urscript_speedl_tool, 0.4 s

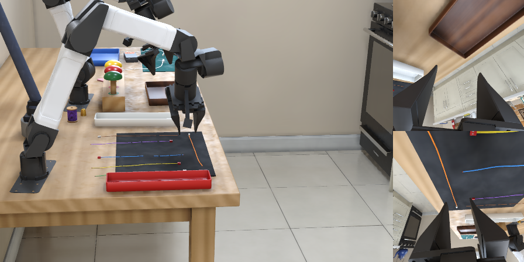R -15 599 1645, -2 90 44, -98 7 -19, 40. L -107 541 2084, 45 89 -4, 67 -31 68, 75. Camera 669, 1 34 94, 100 -2 0

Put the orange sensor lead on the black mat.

speedl(in_tool([0.030, 0.121, -0.135, 0.01, 0.00, 0.00]), a=5) # right
rq_move(33) # right
speedl(in_tool([0.000, 0.000, 0.000, 0.00, 0.00, 0.00]), a=5) # left
rq_move(0) # left
